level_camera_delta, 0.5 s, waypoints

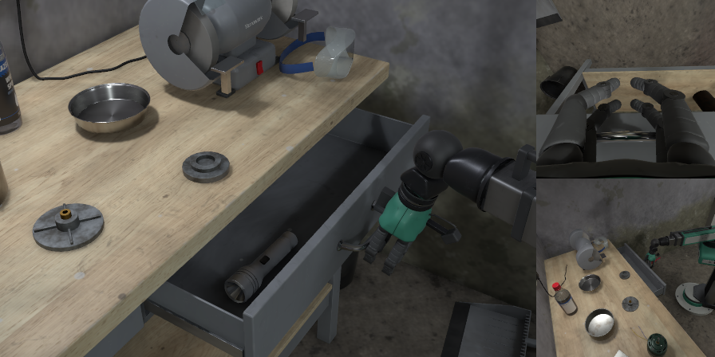R 194 779 841, -21 97 14, -55 0 -84, 14, tips 18 -15 147, 18 15 147, -18 15 147, -18 -15 147. Camera 1509, -1 59 81, 100 1 0

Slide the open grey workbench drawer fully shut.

R415482556514501521499t500500500i500500500m500500500r500500500
